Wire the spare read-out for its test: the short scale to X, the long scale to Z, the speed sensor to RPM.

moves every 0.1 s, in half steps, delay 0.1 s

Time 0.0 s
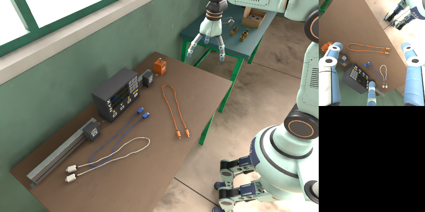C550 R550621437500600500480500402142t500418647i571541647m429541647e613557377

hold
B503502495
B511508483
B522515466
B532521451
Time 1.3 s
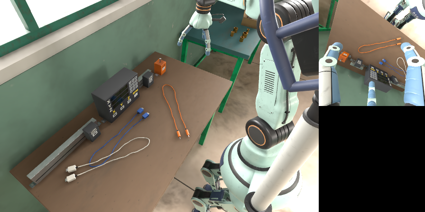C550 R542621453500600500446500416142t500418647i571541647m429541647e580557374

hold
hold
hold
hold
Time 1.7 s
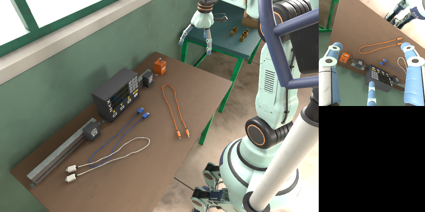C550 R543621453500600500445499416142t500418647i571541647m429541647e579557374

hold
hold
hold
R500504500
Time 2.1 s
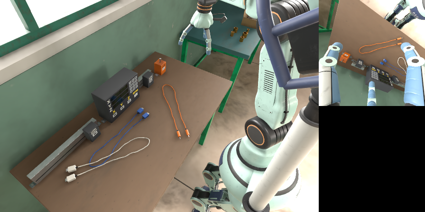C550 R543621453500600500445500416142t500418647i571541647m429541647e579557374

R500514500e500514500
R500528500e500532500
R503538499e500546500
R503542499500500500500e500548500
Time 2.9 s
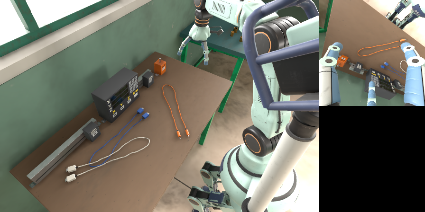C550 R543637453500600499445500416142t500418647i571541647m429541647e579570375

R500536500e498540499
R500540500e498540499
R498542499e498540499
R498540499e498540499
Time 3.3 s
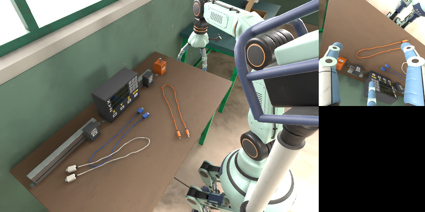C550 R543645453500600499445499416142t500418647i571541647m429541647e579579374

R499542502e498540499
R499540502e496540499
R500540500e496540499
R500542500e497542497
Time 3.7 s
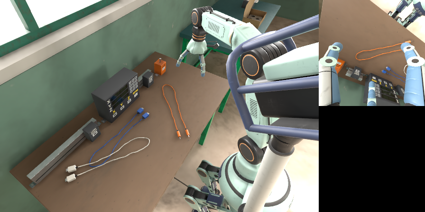C550 R542654454500600499445499416142t500418647i571541647m429541647e578588374

R500542500e496542499
R500538500e495542496
R500528500e495542496
R503512499e497528497
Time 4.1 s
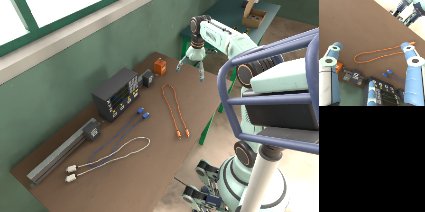C550 R543663453500600499445500416142t500418647i571541647m429541647e577597374

hold
R500500500
hold
hold
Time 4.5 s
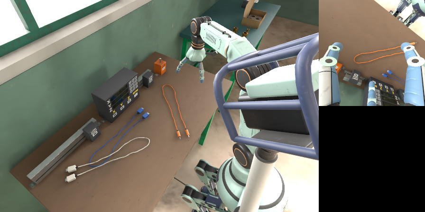C550 R543663453500600499445500416142t500418647i571541647m429541647e577601373

hold
R483510494502502501500t500511500i491495500m509495500
R464520488501506503500t500512500i490494500m510494500
R447528483503516505500t500511500i491495500m509495500
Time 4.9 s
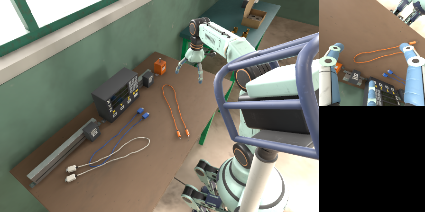C550 R540665453500600500444500417135t500424647i566538647m434538647e576601373

R439530480506524508500t500507499i491495499m509495499
R435530474508530509500t500506500i491495500m509495500
R435528474508534509500t500505500i491495500m509495500
R439526476510536509500t500506500i490494500m510494500
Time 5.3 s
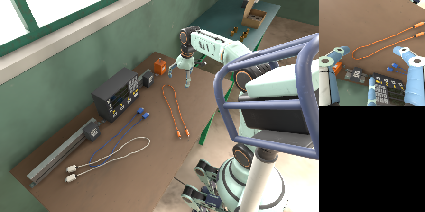C550 R527671448495600505429500429111t500435647i554531647m446531647e575600371

R444524478510534509500t500507500i490494500m510494500
R444520478510534508500t500508500i490494500m510494500
R446520478510534508500t500508500i490494500m510494500
R448520479510534508500t500508500i490494500m510494500
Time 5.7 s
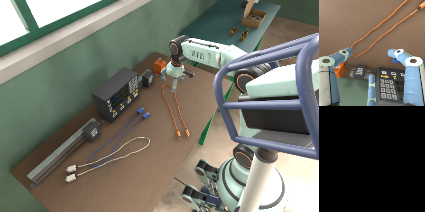C550 R514676443492599514413500450087t500444647i543524647m457524647e575600369

R448518479511536506500t500508500i490494500m511494500
R448518479511536504500t500508500i489494500m511494500
R449520477511536504500t500511500i489494500m511494500
R450518479511534504500t500512500i489494500m511494500
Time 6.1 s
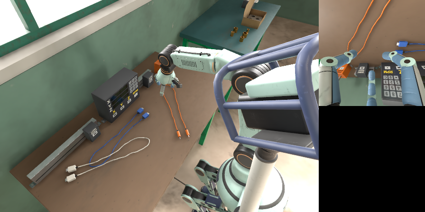C550 R503680438494597525403500476061t500454647i530517647m470517647e572600368

R450518479511534504500t500512500i495497500m505497500
R448520479512536502500t500513500i495497500m505497500
R448520479513536500500t500513500
R446520478513534500500t500504498i492495497m508495497
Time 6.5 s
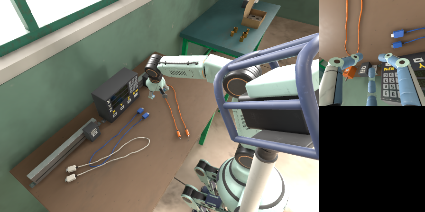C550 R492684434501594534400500502038t500470647i522513647m478513647e566603370

R444522478513536500500t500514494i479488489m521488489
R443524481513536500500t500503500i501500500m499500500
R442530483511536497500t500501502i506504503
R446538486509534497500
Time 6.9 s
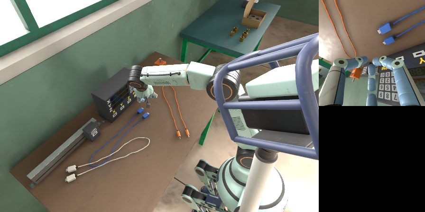C550 R480689429512590541404500529017t500479645i513507643m488507643e553610372

R446548491511534497500m495503502
R453550495510530495500
R462550500508526496500
R471544505507520498500
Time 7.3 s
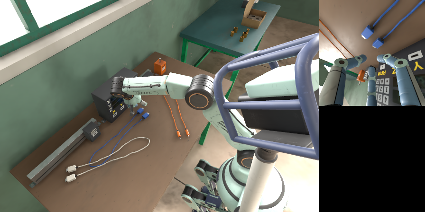C550 R469699428526586543414500551030t500477647i520512647m480511647e536623375

R481536506505512497500
R488526504503506499500
R495516503
R497508503
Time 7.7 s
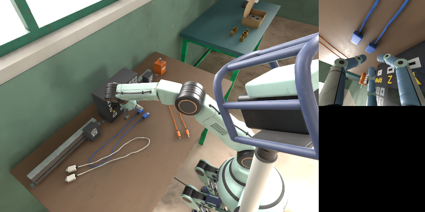C550 R466706429531585543419500558030t500477647i520512647m480511647e528633376

hold
hold
hold
Rt500488500i492495500m508495500
Rt500478500i486491498m514492498
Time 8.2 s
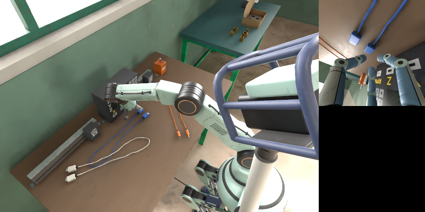C550 R465707429531585543419499558030t500477647i520512647m480511647e527634376

Rt500481500i485491497m515492497
Ri488493496m512493496
hold
hold
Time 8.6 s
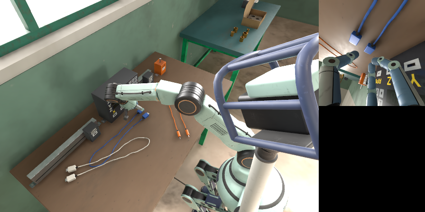C550 R465707429530585543419499558023t500456647i506503645m493503645e527634376

hold
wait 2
R497514501500494500500
R496526505498486499500
R496532507498484499500
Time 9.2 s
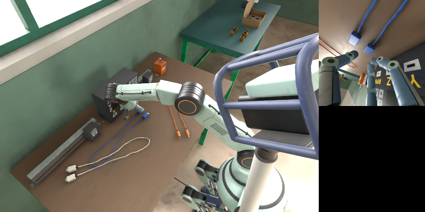C550 R465708429530585544418499557022t500455647i506502645m494502645e527634376

R496532507500486500500
R497530503500490500500
R498524499500496500500
R500518500
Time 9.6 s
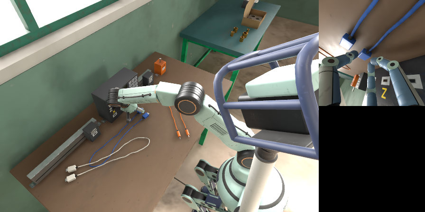C550 R464715430526585546412500548023t500455647i506502645m494502645e527634377

R500514500
hold
hold
Rt500505500i499501502m502501502
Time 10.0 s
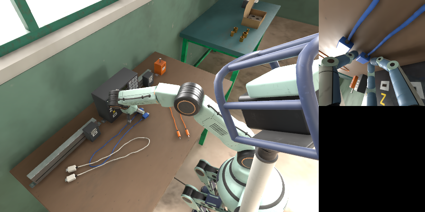C550 R464717430526585546412501548022t500455647i505502644m493502645e526635377

hold
Ri499501502m503500501
Rt500505500i499500501m505499499
Rt500505500
Rt500505500
Rt500505500
Rt500505500
Rt500506500
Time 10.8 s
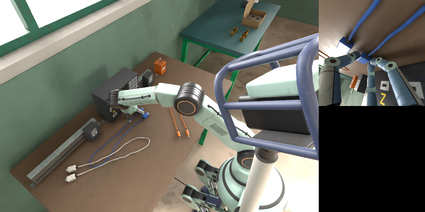C550 R464716430526585546412501548020t500459647i504502646m492503648e526635377

hold
Rt500506499
Rt500507499
hold
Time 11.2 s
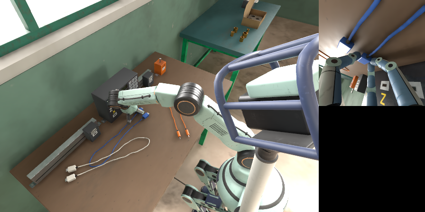C550 R464716430526585546412501548018t500462647i504502646m492503648e526635377

Rt500508498i492496495m513495493
Rt500524491i475486478m531485475
Rt500537481i463479458m542478454
Rt500540479i460478452m543478448
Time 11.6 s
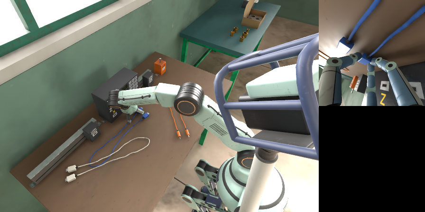C550 R464717430526585546412501548014t500465646i504501645m493501647e526635377

hold
Rt500538480m543479449
hold
hold
R506490500499498502500
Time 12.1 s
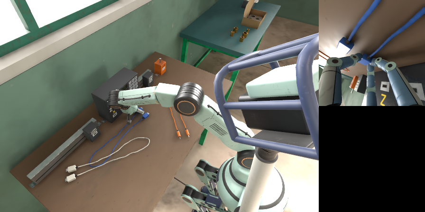C550 R464717430526585546412501548012t500467645i502501645m494500647e526635377

R515472501497494503500
R523460506494486506500t500535482i463479457m542479453
R530460512489478507500t500530487i467482466m538482462
R535466522485472506500t500527489i470483471m535483467
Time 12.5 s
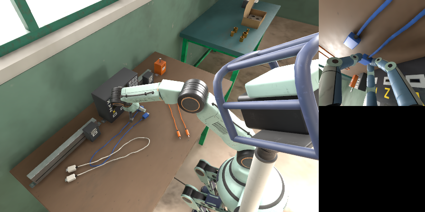C550 R467712431522586545410500543012t500467645i502501645m494500647e531629377

R535474528484468505500
R534482530484468505500
R534488532484468503500
R531492533485466501500
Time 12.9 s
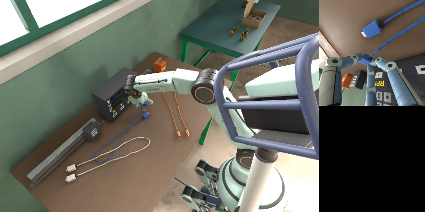C550 R474706436508592538402500521012t500467645i503501645m494500647e543618378

R529494533487466500500
R531494533489466501500
R531496533492464499500
R529496533494462498500
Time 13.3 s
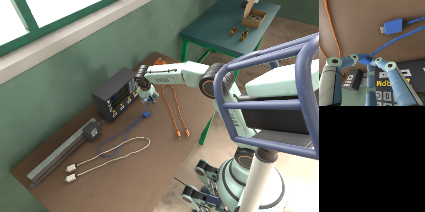C550 R481705443498595530400500496012t500467645i503501645m494500647e550614381

R529498533496464499500
R529500533500464500500
R530502531502464501500
R530502531506464502500
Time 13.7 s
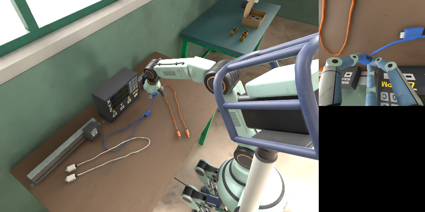C550 R487705450491596526405499468012t500467645i503501645m494500647e555612383

R532502531508464502500
R530504531509466505500
R530506531510466508500
R531506533512466508500
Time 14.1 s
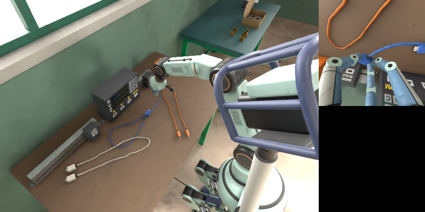C550 R493705457481595527417499444012t500467645i503501645m494500647e560610383

R531506533513466511500
R529510535513466513500
R527512538513468513500
R523514539511472512500
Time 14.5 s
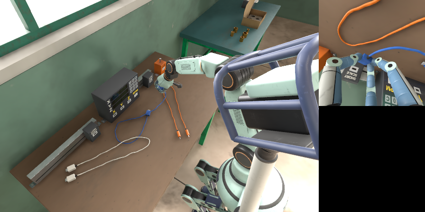C550 R499707465466590528434499425012t500467645i503501645m494500647e564609385

R512512535509476511500
R501512530506480508500
R494512523504486506500
R493508516
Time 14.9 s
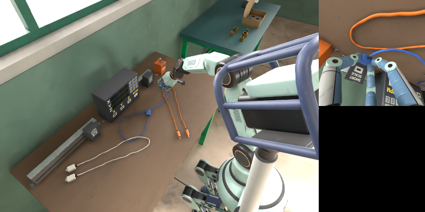C550 R502709472454585527448499414012t500467645i503501645m494500647e565611390

R492506510
R492502506
R495502503
hold
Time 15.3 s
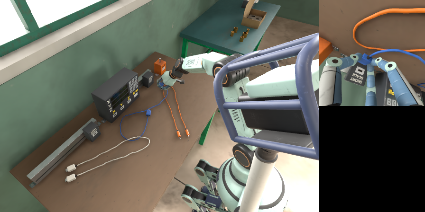C550 R500711475452584526451499413012t500467645i503501645m494500647e564613393

hold
hold
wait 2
R490494499
R478486497500498500500
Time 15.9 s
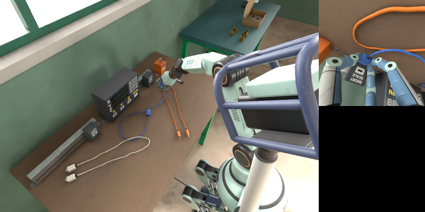C550 R500711475452584526451499413012t500467645i503501645m494500647e564613393

R471482499
R470484501
R473492504
R480496508
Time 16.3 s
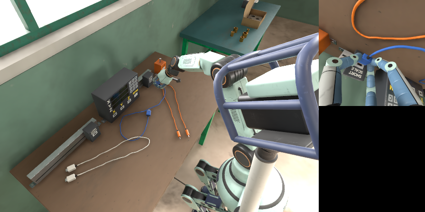C550 R493708475452584526452499412012t500467645i503501645m494500647e563613393

R486498510499500502500
R489500507
R491500508
R492500506
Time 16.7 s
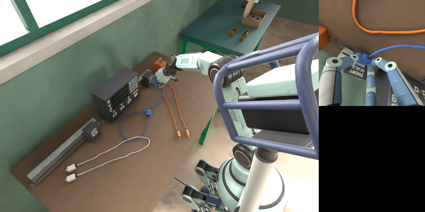C550 R490707477452584526452499412012t500467645i503501645m494500647e561615394

R490500505
R489498507
R489500507t500529487i468482468m537482464
R489500507t500533485i465481462m540481458
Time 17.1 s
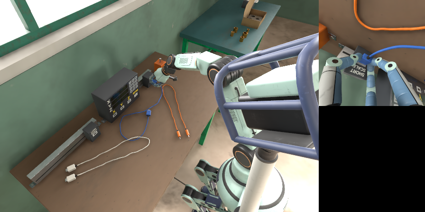C550 R489707478452584525452499413012t500467645i503501645m494500647e560617396

R489500507t500536482i462479456m542479452
R489502507t500538480i461479453m543479449
R489502509
R489500507
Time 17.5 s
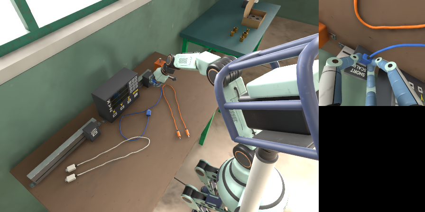C550 R488707478452584525451499413012t500467645i503501645m494500647e560617396

R490500505
R489500507
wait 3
R494500504
R498500499
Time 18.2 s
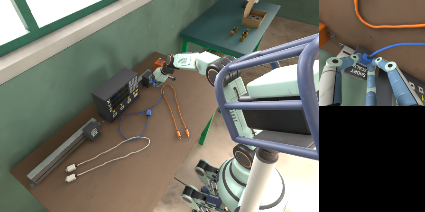C550 R488707479452584525451499413011t500467645i503501645m494500647e559618396

R501500498
R503500497500498500500
hold
hold
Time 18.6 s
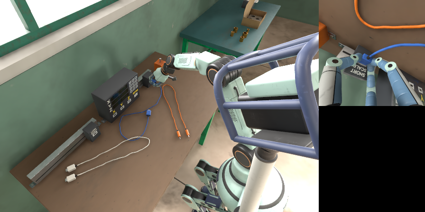C550 R488707478452584525452499412012t500467645i502501645m494500647e560617396

Rt500519492i472485473m533485469
Rt500482500i500500498m504501496
Rt500474498
Rt500471497i499501498
Rt500493500
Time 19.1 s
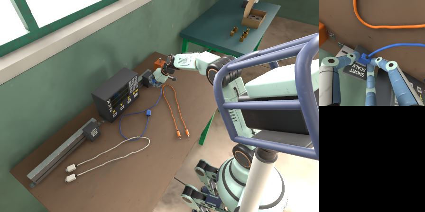C550 R488707478452584525452499412023t500454645i504501644m492501646e560617396

Rt500509502
Rt500514503
Rt500509502
hold
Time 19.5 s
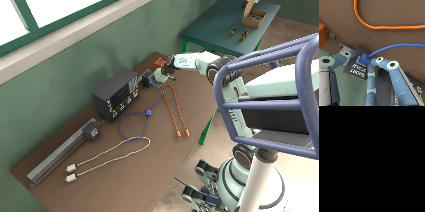C550 R488707478452584525452499412025t500451645i505502644m492502645e560617396

hold
Rt500501500
hold
R501496498
R503484490499502497500
R507470479497506495500
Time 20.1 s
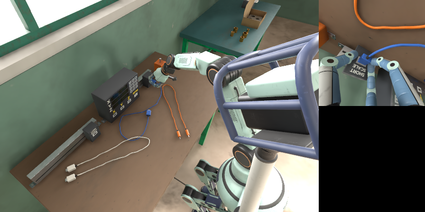C550 R488707478452584525452499412023t500455646i505502644m493502645e560617396

R504464463494512492500
R497466451490520486500
R491476444487526481500
R486486445487530481500
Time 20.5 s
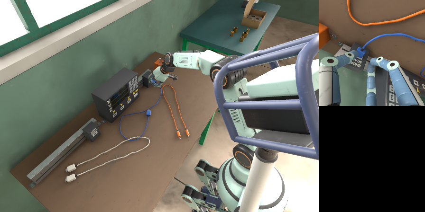C550 R489700471460588526444498417023t500455646i505502644m493502645e561612389

R485494444486532485500
R484498446487532487500
R485498444487534489500
R483500442488536492500
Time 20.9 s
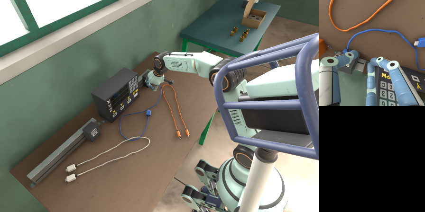C550 R487699458477594524426499432023t500455646i505502644m493502645e559611384

R484500440493536496500
R484500440499536497500
R484500440502536501500
R483500442506536502500
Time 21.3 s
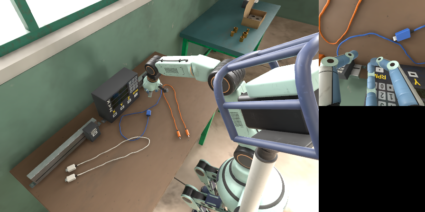C550 R484698445487596525411500455023t500455646i505502644m493502645e557610380

R485500443511536504500
R486504441515534505500
R485512443518532504500
R485520444520530502500
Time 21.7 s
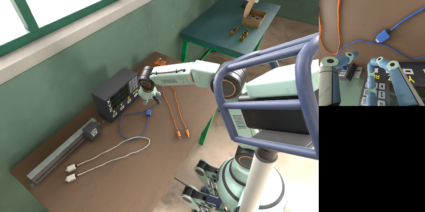C550 R481699433493593535402500480023t500455646i505502644m493502645e557608373

R486530453520528502500
R490536467516522501500
R494538479513518500500
R497532489508512501500
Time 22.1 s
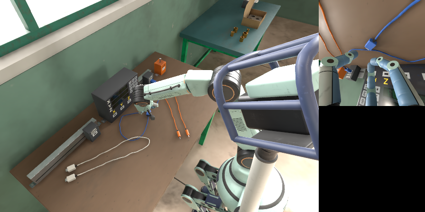C550 R478705423501586550400500501023t500455646i505502644m493502645e550611370

R499524496504506499500
R501516498
R500510500
R500506500
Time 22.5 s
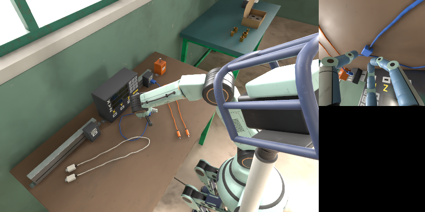C550 R478710422503585553400500506023t500455646i505502644m493502645e548612370

hold
hold
hold
R499504504500502500500
R498510506
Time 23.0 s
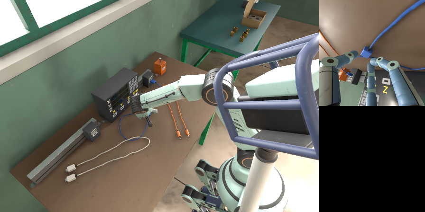C550 R478711422503585553400500506023t500455646i505502644m493502645e548612370

R498516508
R498518506
R497520503
R497520501
